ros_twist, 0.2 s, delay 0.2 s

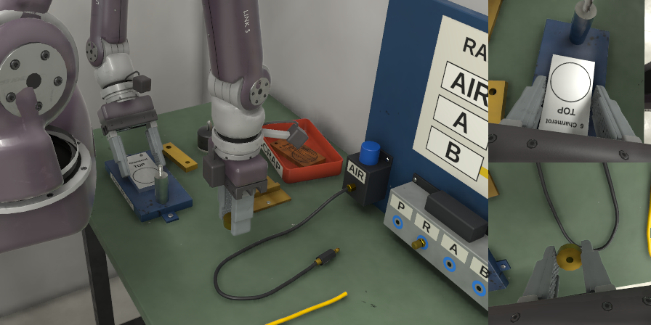R 347 -63 872, 0 1 -100, 2 -100 -1, 30. L 286 204 818, 5 -63 -77, -100 -8 0, 58. Base. Camera 44 -676 1424, 38 74 -55, 90 -44 3

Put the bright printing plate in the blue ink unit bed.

right_twist: {linear: {x: 0.000, y: 0.000, z: 0.000}, angular: {x: 0.00, y: 0.00, z: 0.00}}
right_gripper: {position: 0.000}
left_twist: {linear: {x: 0.000, y: 0.001, z: 0.011}, angular: {x: 0.00, y: 0.00, z: 0.00}}
left_gripper: {position: 0.074}
cmd_vel: {linear: {x: 0.000, y: 0.000}, angular: {z: 0.00}}
